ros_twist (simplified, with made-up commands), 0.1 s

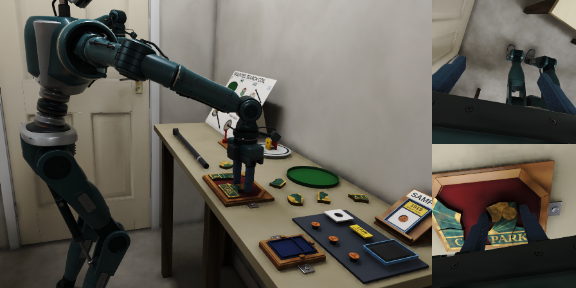R 315 -680 28, 0 0 -100, -13 -99 0, 47. L 317 281 277, 1 1 -100, 0 -100 -1, 110. Base. Camera -241 -1322 392, 56 78 -29, 82 -57 5

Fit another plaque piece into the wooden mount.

right_twist: {linear: {x: 0.000, y: 0.000, z: 0.000}, angular: {x: 0.00, y: 0.00, z: 0.00}}
right_gripper: {position: 0.055}
left_twist: {linear: {x: 0.000, y: 0.000, z: 0.000}, angular: {x: 0.00, y: 0.00, z: 0.00}}
left_gripper: {position: 0.110}
cmd_vel: {linear: {x: 0.000, y: 0.000}, angular: {z: 0.00}}
